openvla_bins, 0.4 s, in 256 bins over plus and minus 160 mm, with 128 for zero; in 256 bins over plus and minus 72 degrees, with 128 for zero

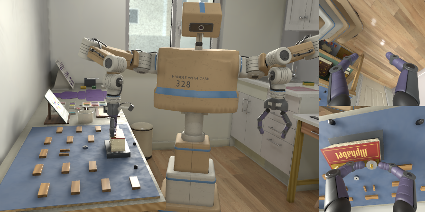R -197 128 1300, -3 97 22, 5 22 -97, 29, tips 0 -24 130, 0 22 131. L 462 110 1237, -3 97 22, 80 16 -58, 68, tips 0 43 146, 0 -42 147. Base. Camera 518, 3 -97 -22

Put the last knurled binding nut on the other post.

128 125 127 128 128 128 65 128 129 128 128 127 128 128 128 128 128 128 128 138 128 128 128 128 128 128 128 128 128
